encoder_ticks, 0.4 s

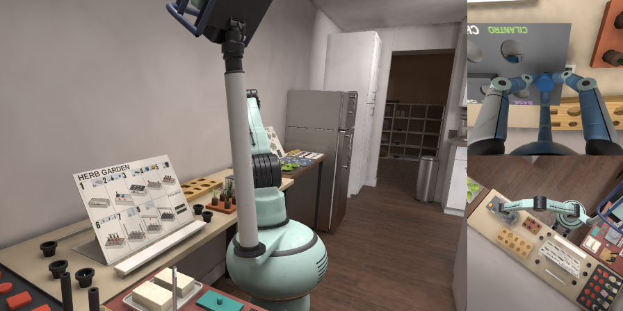R joints 56 42 73 5 59 -116, 325 -510 105, -2 -3 -100, 53 85 -4, 26, tips 0 -22 146, 19 10 146, -17 10 145. Torso joints 275. Base. Camera -431 889 517, 49 -85 -19, -86 -51 3
2683,2531,2884,2107,2719,726,26,0,-22,146,19,10,146,-17,10,145,275,0,0,2048

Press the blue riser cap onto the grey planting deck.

2683,2532,2886,2108,2715,725,48,0,-33,146,29,16,146,-29,16,146,275,0,0,2048
